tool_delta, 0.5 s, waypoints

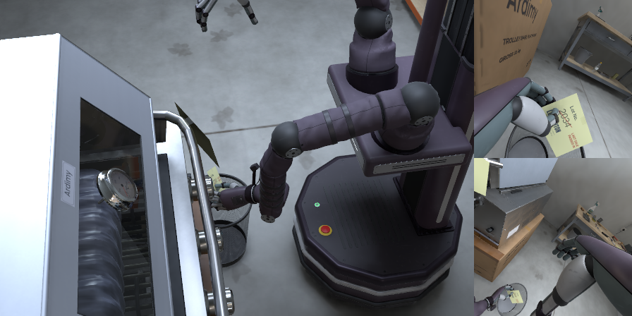R -33 975 1414, 0 100 0, -99 0 -16, 114, tips 15 -24 137, 21 109 141, 4 109 141, -13 110 136, -28 111 118. L -84 1669 1454, -40 49 78, 86 -8 50, 0, tips 19 -53 131, 21 -62 140, 3 -61 139, -13 -81 136, -27 -83 121. Camera 2099, -1 73 69, 100 1 0

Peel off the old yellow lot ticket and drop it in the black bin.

R501500501 L453496531500499500500t500495498i500505499m500502499r500500500l500500500
